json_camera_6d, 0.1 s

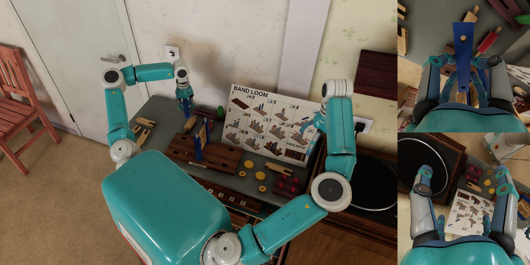R 412 27 993, 8 69 72, -69 -49 54, 126, tips 0 -73 123, 72 0 123, 0 72 123, -72 0 123. L -61 -129 1432, 8 69 72, 62 -60 51, 33, tips 0 22 121, 24 0 122, 0 -24 122, -24 0 122. Base. Camera 1125, -8 -69 -72
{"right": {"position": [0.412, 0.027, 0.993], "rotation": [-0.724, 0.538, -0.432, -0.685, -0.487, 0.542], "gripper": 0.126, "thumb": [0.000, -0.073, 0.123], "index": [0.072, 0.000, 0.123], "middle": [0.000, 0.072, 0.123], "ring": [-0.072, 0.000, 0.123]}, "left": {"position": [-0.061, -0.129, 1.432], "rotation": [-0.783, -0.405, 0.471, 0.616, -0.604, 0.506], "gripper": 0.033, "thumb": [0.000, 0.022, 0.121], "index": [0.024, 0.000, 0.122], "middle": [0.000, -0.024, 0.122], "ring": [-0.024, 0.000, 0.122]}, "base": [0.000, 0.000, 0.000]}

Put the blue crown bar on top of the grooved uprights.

{"right": {"position": [0.412, 0.027, 0.993], "rotation": [-0.724, 0.538, -0.432, -0.685, -0.487, 0.541], "gripper": 0.126, "thumb": [0.000, -0.073, 0.123], "index": [0.072, 0.000, 0.123], "middle": [0.000, 0.072, 0.123], "ring": [-0.072, 0.000, 0.123]}, "left": {"position": [-0.042, -0.101, 1.379], "rotation": [-0.645, -0.518, 0.563, 0.760, -0.511, 0.401], "gripper": 0.018, "thumb": [0.000, -0.010, 0.098], "index": [-0.020, 0.000, 0.083], "middle": [0.000, 0.020, 0.084], "ring": [0.020, 0.000, 0.084]}, "base": [0.000, 0.000, 0.000]}
